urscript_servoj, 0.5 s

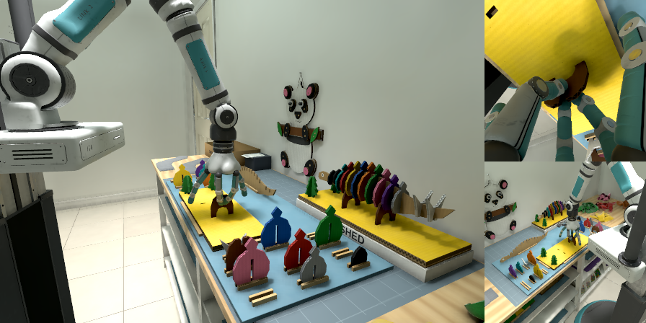R joints -12 34 123 0 25 84, 466 89 78, -4 -1 -100, 32 -95 0, 2, tips 0 -8 147, 89 -29 145, 5 8 146, -6 7 147, -90 -29 145. Torso joints 750. Base. Camera 435 -670 371, 12 97 -22, 99 -13 -1
servoj([-0.2148, 0.6011, 2.1392, 0.0001, 0.4412, 1.4586])
rq_move(252)
set_thumb([0.000, -0.008, 0.147])
set_index([0.089, -0.029, 0.145])
set_middle([0.005, 0.008, 0.146])
set_ring([-0.006, 0.007, 0.147])
set_little([-0.090, -0.029, 0.145])
set_torso([0.750])
set_base([0.000, 0.000, 0.0000])

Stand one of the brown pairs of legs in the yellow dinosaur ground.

servoj([-0.2170, 0.6051, 2.1369, -0.0020, 0.4385, 1.4636])
rq_move(248)
set_thumb([0.000, -0.009, 0.147])
set_middle([0.005, 0.009, 0.146])
set_ring([-0.006, 0.008, 0.147])
set_little([-0.089, -0.029, 0.145])
